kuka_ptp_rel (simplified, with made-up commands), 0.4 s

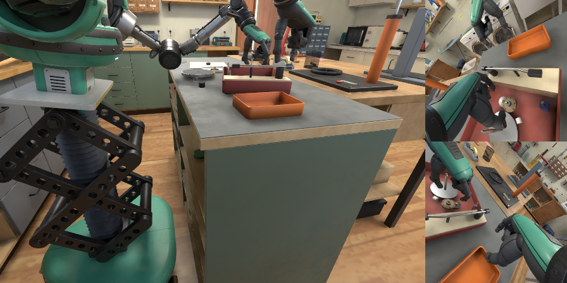R joints 113 48 -98 100 81 -59 33, 581 -121 993, -1 1 -100, 91 41 -1, 35, tips 15 12 124, 15 81 126, 6 43 74, -10 40 66, -21 39 60. L joints 58 16 -23 88 56 -92 -27, 582 76 945, 1 -4 -100, -48 87 -4, 38, tips 16 -11 117, 15 -84 118, 6 -44 74, -10 -40 67, -21 -39 60. Torso joints 214. Base. Camera 233 -687 1057, 21 86 -47, 97 -24 1

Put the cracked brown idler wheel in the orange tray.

R: GRIP(35.0)
L: PTP_REL {A1 -2.28, A2 0.40, A3 0.02, A4 0.37, A5 -0.30, A6 2.31, A7 -1.32}
L: GRIP(17.4)
L: SET_thumb({thumb_x 0.2, thumb_y -8.4, thumb_z -0.7})
L: SET_index({index_x 1.9, index_y 14.8, index_z -5.6})
